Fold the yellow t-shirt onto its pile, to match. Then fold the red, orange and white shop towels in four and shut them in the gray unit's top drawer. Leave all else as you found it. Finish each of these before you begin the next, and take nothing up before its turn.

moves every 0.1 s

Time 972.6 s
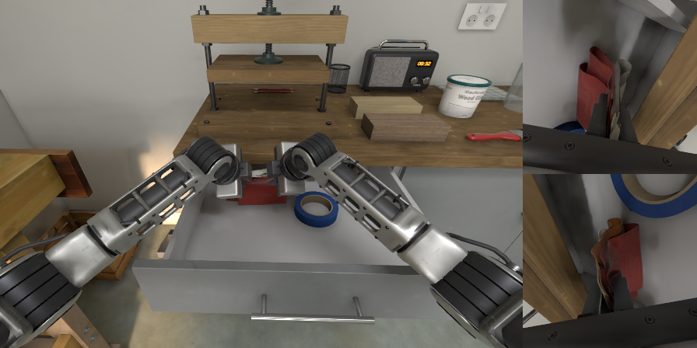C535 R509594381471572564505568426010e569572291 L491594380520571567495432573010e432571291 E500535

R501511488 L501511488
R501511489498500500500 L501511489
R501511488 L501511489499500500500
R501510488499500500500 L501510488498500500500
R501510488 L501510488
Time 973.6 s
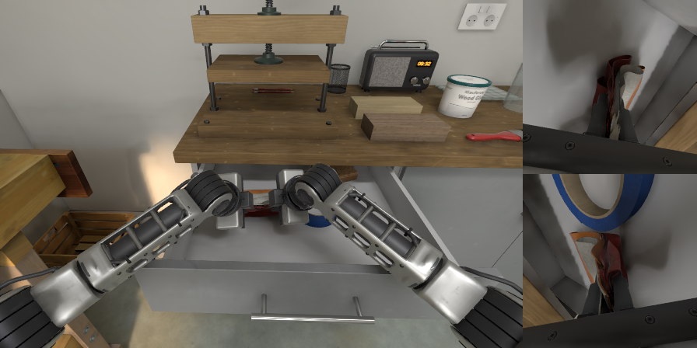C535 R510605368471574560506565424010e574579284 L491605367520573565495435575010e427579284 E500535

R501509487499500500500 L501508487498499500500
R501508487 L501508487
R501507487 L501507487
R501507486499500500500 L501507487
R501506488 L501506488
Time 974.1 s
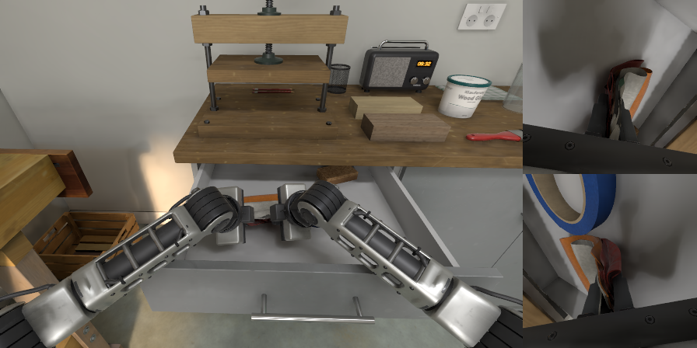C535 R511608361471574560506564423010e577583279 L492608360520574564494435576010e426582281 E500535

R501504491 L501505490
R501503494 L501504493
R501503496 L501504496
hold
L500503499
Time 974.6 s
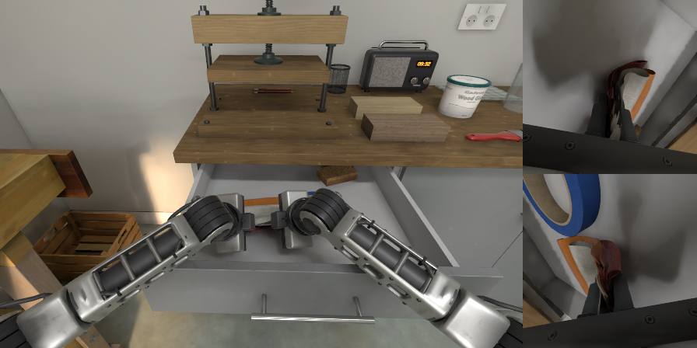C535 R511609359471574560506564424010e579584278 L492609357520573565494435576010e425583279 E500535

hold
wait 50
R500500501499500500510 L500501501499501500510
R499498502499500500516 L500499502499501500516
R499495504 L500496504499500500500
R499494505500500500506 L500494504499500500506
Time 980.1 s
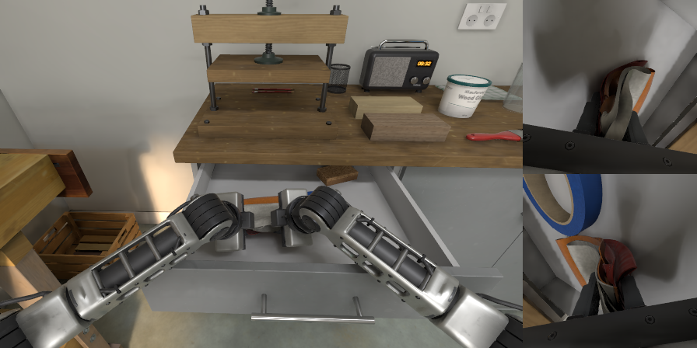C535 R511609359471575560506564423026e578583278 L492609358520574564495436576026e425583280 E500535

R500495504 L500495504
R500496503 L500496503
L500498502
hold
hold
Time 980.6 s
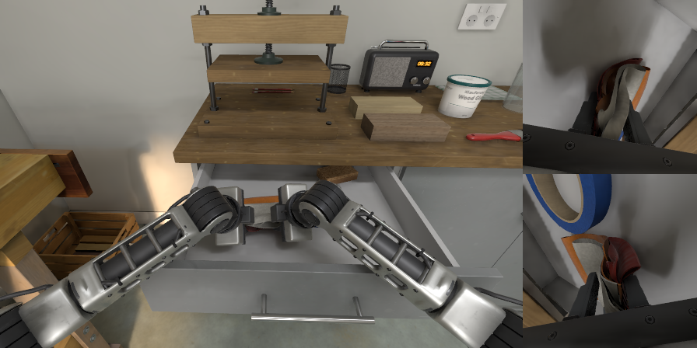C535 R511607360471575560506564423032e578583279 L492607359520574564495436577032e425582281 E500535

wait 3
R501499500 L499499500
R503498500 L498498499
R506496499 L496497499
R508495499 L495495499
R509495498 L493494499
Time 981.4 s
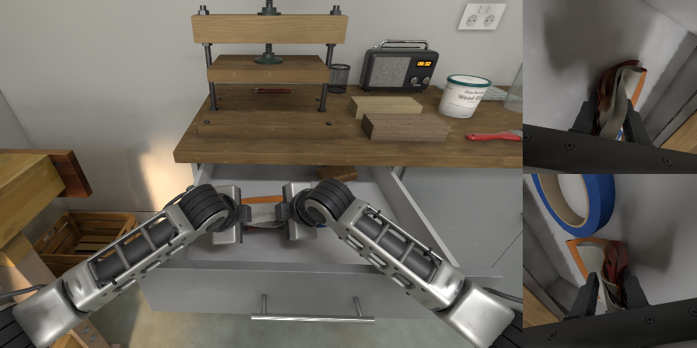C535 R514605360471575560506564423032e580582279 L490605359520574564495436577032e424581281 E500535

R510494498499500500500 L491494499499500500500
R512495497498500499500 L490495498
R512494497 L491494498498500499500
R513495497498500500500 L491495497
R513496497 L490496498498499500500
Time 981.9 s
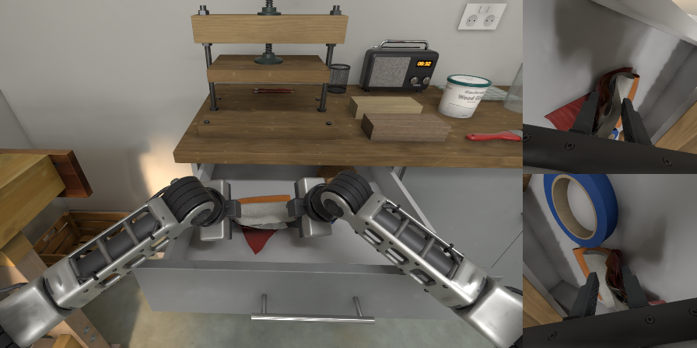C535 R520603358472577558506561421032e584581278 L485603358521576562494438578032e420580280 E500535

R513496497498500500500 L489497498497500500500
R513497497497500500500 L489496498
R513497497 L489497497498500500500
R513497497498500499500 L489497497498500500500
R513497497498500500500 L489497498498500500503
